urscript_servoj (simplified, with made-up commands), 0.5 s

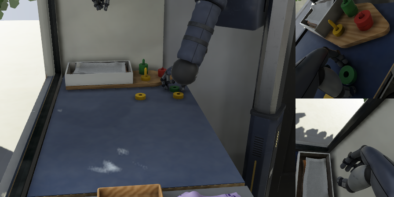R joints 93 -17 -84 49 57 -77 61, 623 195 1293, 0 0 -100, 99 13 0, 20, tips 15 29 124, 21 64 125, 4 65 125, -13 65 121, -28 66 109. L joints 5 32 -71 123 -23 -91 86, 293 95 951, 0 0 -100, -98 -22 0, 59, tips 15 -10 125, 23 -84 126, 6 -84 125, -9 -41 66, -21 -40 60. Torso joints 936. Base. Camera -416 1414 1544, 50 -77 -40, -84 -55 1
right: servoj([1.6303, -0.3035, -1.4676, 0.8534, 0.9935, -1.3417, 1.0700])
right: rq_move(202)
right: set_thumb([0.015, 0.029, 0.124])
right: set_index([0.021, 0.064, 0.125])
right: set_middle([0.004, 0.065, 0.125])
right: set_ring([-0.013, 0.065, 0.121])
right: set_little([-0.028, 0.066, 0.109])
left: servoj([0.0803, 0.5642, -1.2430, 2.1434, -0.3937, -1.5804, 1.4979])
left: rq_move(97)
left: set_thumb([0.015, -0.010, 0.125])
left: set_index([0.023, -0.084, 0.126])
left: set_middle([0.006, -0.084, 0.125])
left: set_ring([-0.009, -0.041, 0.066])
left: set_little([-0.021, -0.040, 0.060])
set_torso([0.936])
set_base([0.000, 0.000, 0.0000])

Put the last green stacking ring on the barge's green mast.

right: set_little([-0.027, 0.066, 0.109])
left: rq_move(187)
left: set_thumb([0.015, -0.022, 0.124])
left: set_index([0.023, -0.072, 0.126])
left: set_middle([0.006, -0.073, 0.125])
left: set_little([-0.021, -0.039, 0.060])
set_base([0.000, 0.000, -0.0003])
